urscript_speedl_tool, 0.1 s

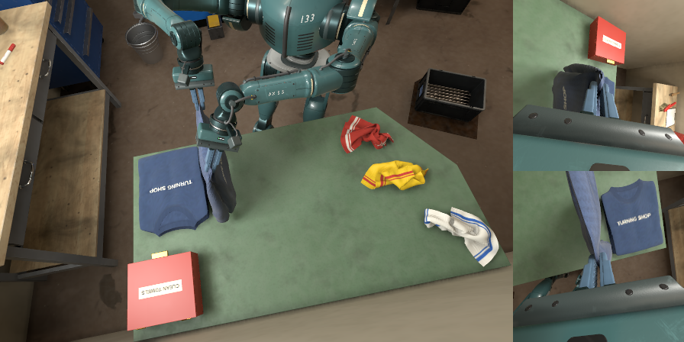R -232 665 506, -6 94 -34, -98 -12 -16, 7. L -184 667 293, -38 74 -55, -88 -47 -3, 7. Base. Camera 1843, -7 92 38, 100 8 0

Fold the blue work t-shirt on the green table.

speedl(in_tool([0.000, 0.000, 0.000, 0.00, 0.00, 0.00]), a=5) # right
rq_move(241) # right
speedl(in_tool([0.000, 0.000, 0.000, 0.00, 0.00, 0.00]), a=5) # left
rq_move(239) # left
set_base([0.000, 0.000, 0.00])
